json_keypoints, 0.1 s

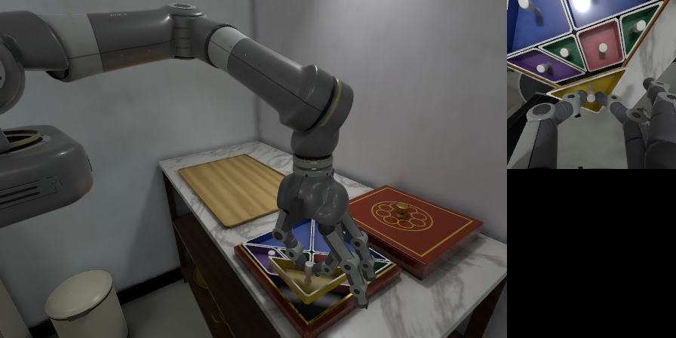R 402 -317 907, 0 -2 -100, 18 -98 2, 10, tips 0 -19 176, 30 95 176, 0 15 178, -30 95 176. Camera 86 -511 1241, 64 67 -38, 70 -71 -5
{"arm": {"points": [402.4, -315.1, 1027.4, 399.6, -302.6, 907.1, 405.2, -332.3, 907.7], "thumb": [0.0, -18.7, 175.6], "index": [30.3, 94.6, 176.3], "middle": [0.0, 14.8, 177.8], "ring": [-30.3, 95.1, 175.6]}}

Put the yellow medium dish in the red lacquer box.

{"arm": {"points": [400.8, -316.8, 1016.9, 399.4, -310.6, 896.6, 403.2, -330.2, 897.2], "thumb": [0.0, -10.3, 172.3], "index": [30.3, 95.2, 175.9], "middle": [0.0, 0.9, 172.4], "ring": [-30.3, 95.1, 175.5]}}
